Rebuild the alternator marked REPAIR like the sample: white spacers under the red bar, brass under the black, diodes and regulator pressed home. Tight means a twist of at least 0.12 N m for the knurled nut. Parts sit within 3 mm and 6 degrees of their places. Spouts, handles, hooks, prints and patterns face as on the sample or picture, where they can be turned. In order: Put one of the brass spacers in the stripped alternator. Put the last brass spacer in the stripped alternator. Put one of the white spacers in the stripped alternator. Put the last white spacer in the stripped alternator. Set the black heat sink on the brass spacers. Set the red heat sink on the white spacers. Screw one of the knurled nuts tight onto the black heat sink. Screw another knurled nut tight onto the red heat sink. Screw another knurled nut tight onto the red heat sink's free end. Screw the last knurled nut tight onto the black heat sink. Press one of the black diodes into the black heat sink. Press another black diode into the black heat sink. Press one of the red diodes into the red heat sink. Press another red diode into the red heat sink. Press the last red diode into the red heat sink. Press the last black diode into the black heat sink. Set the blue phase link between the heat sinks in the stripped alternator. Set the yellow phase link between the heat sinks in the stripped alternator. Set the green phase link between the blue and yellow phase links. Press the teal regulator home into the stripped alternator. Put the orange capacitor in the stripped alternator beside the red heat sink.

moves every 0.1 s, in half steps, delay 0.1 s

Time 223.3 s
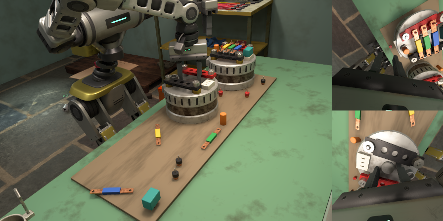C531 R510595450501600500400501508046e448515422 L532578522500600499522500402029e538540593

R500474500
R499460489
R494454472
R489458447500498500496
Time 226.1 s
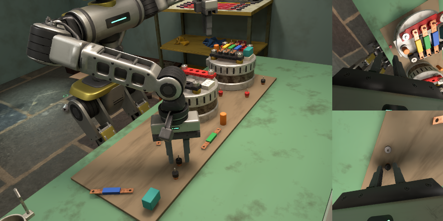C531 R497618384500600500400500498029e430541401 L532578522500600500522500402029e538540593

R500500500e501504498
R500500500500500500471
R500500500
hold
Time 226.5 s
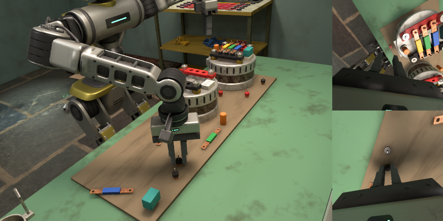C531 R497618384500600500400500498015e430541401 L532578522500600500522500402029e538540593

hold
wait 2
R501484506
R503466515500496500500
R508452538500482500500
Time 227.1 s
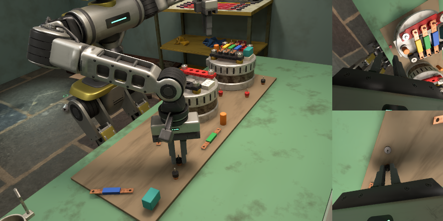C531 R497615386500600500400500497015e430539401 L532578522500600500522500402029e538540593

R513444563500468500500
R516442578500460500500
R518442585502458501500
R517444586502458501500
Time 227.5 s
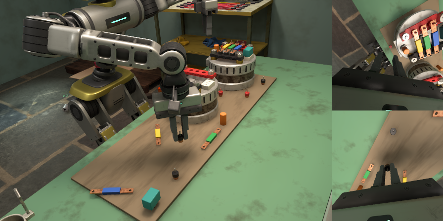C531 R500604399500600499403500474015e430532403 L532578522500600500522500402029e538540593

R517444586500456500500e516462518
R518444585500456500500
R518444585502458501500
R518444585502458501500
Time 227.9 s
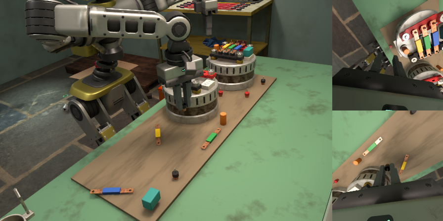C531 R504590420500600500419500441015e434525407 L532578522500600500522500402029e538540593

R517448581500460500500
R514464571500466500500
R511484556500474500500
R508504535500484500500
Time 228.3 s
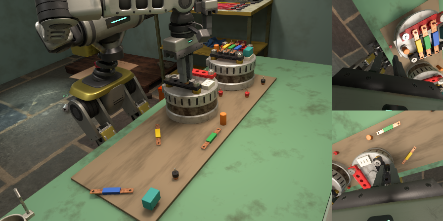C531 R507582434500600499436499424015e439521412 L532578522500600500522500402029e538540593

R505518519503492500500
R502516510503496500500
hold
hold
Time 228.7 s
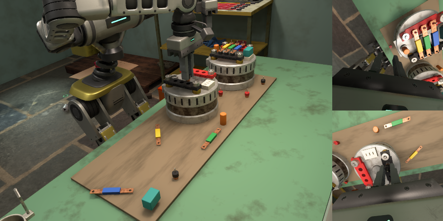C531 R508585438500600500440500420015e441522412 L532578522500600500522500402029e538540593

hold
R500508497
R500516497
R500520497
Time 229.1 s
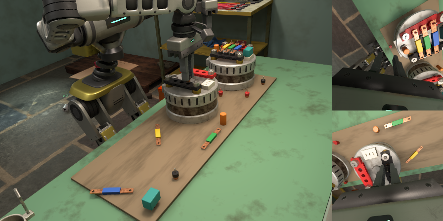C531 R508587438500600500440500420015e441523412 L532578522500600499522500402029e538540593

R501520498
R500522500
R500526500499500502500
R500530500
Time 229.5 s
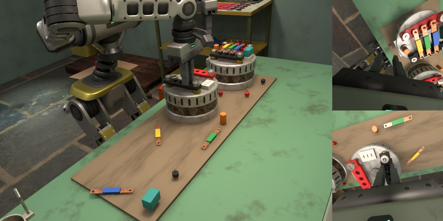C531 R508589438500600500440500420015e441524411 L532578523500600499522499402029e538540593

R500538500500500503500
hold
R500540500
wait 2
R500528500
R500518500
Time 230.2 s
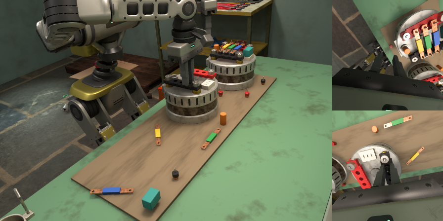C531 R508589438500600500440500420015e442524411 L532578523500600499522499402029e538540593

R500508500500500500500
R500500500
R501498498
hold
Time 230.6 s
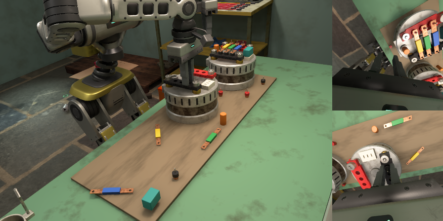C531 R508589438500600500440500420015e441524411 L532578522500600499522500402029e538540593

hold
hold
R500498500498500499510
R500498500498500499507
hold
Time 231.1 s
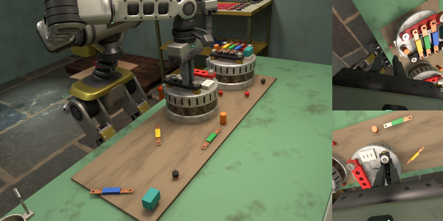C531 R508589438500600499440500420025e441524411 L532578522500600499522500402029e538540593

hold
R501492498
R500474497
R497464487e489480504
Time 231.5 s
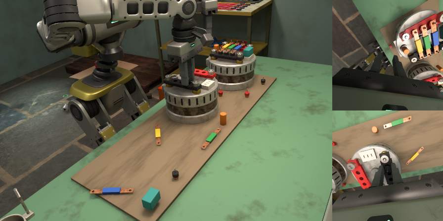C531 R508586437500600499440500420022e441523412 L532578522500600500522500402029e538540593

R494464472
R490478453
R487504437
R482528424500500500503
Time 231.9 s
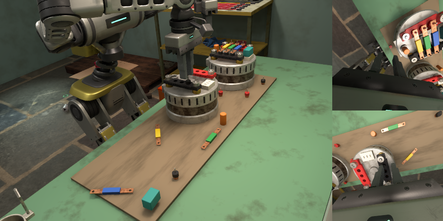C531 R506582428500600499440500420022e436522410 L532578522500600499522500402029e538540593

R480540414
R481544409
R482546408
R481546407
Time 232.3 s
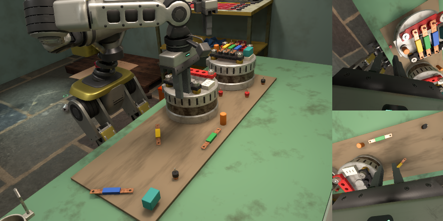C531 R502591409500600500440500420025e430529404 L532578522500600499522499402029e538540593

R480544408
R480544408500500500503
R481544407
R482544408500500500504
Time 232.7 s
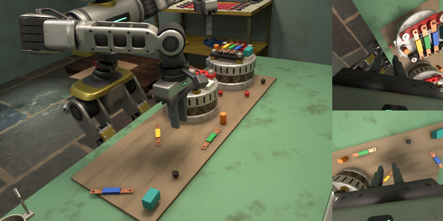C531 R498599391500600500440500420028e427536401 L532578522500600499522499402029e538540593

R481544412e505526497
R483540429
R491534454
R497524479
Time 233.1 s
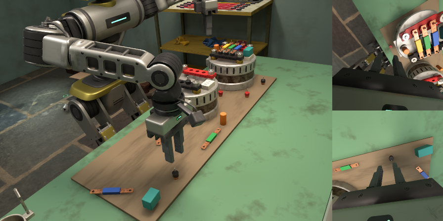C531 R494609373500600500440500420029e429542400 L532578522500600499522500402029e538540593

R499510494
hold
hold
R502516501
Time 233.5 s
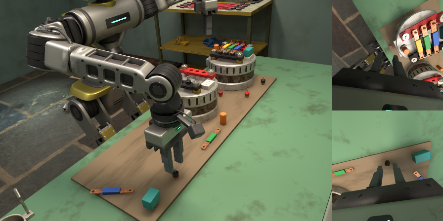C531 R494611372500600500440500420029e429543400 L532578522500600499522500402029e538540593

R502530501
R502536501499500502500
R500530500
R500520500
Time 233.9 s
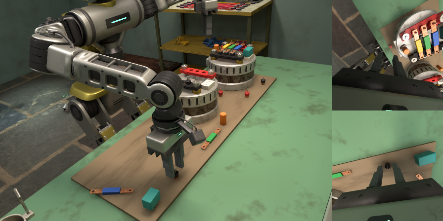C531 R495617373500600500440499420029e430546400 L532578522500600500522500402029e538540593

hold
hold
R499498502500500500471
hold
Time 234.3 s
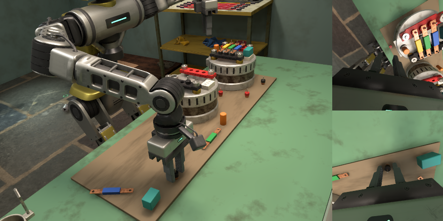C531 R494618373500600499440499420026e430546400 L532578522500600500522500402029e538540593

R500500500
hold
hold
hold
R501484506
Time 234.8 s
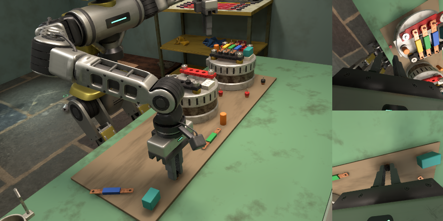C531 R494618373500600499440499420014e430546400 L532578522500600499522500402029e538540593

R502466517
R506450543
R510446573
R513446588
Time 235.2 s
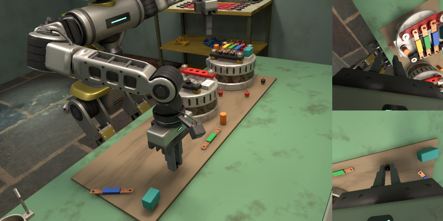C531 R495610379500600499440499420014e427540400 L532578522500600500522500402029e538540593

R512448593
R512448595e500460510
R512446595e505460512
R514446597e511462515
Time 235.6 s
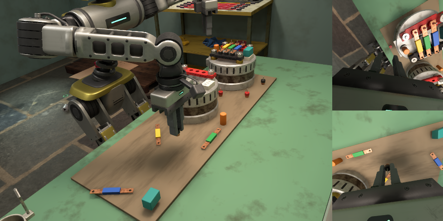C531 R498597402500600499440499420014e427532402 L532578522500600500522500402029e538540593

R514448594e517466517
R514448594e520466519
R512448595e522464523
R512448595
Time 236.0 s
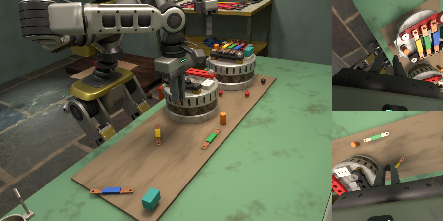C531 R501586423500600499440499420014e431524406 L532578522500600500522500402029e538540593

R512456590
R512476574
R507500555
R505520532
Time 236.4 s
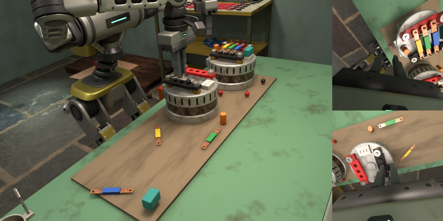C531 R503580439500600499440499420014e437519411 L532578522500600500522500402029e538540593

R503532515
R501524506
hold
R501500498
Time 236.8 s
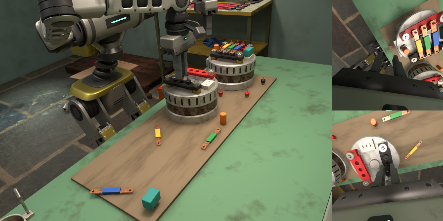C531 R503585441500600499440499420014e438521411 L532578522500600500522500402029e538540593

hold
hold
R500508500501500498500
R500516500
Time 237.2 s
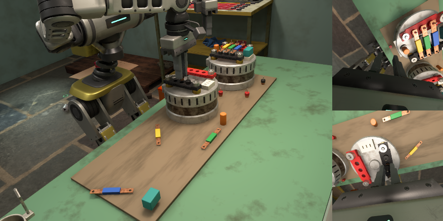C531 R503586441500600500440500420014e438521411 L532578522500600499522500402029e538540593

R500520497
R500520500
R500526500
R500538500
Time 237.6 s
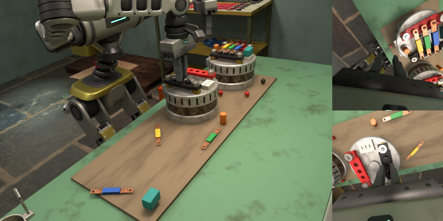C531 R503587441501600499440500420014e438522411 L532578523500600499522499402029e538540593

R500546500502498504500
R500538500
hold
R504502498500500500500
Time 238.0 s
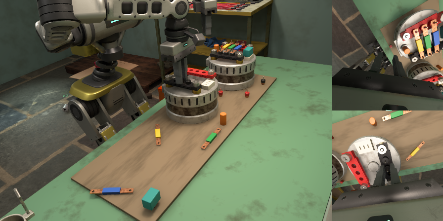C531 R503589441501600500440500420014e439523410 L532578523500600499522499402029e538540593

hold
hold
hold
hold
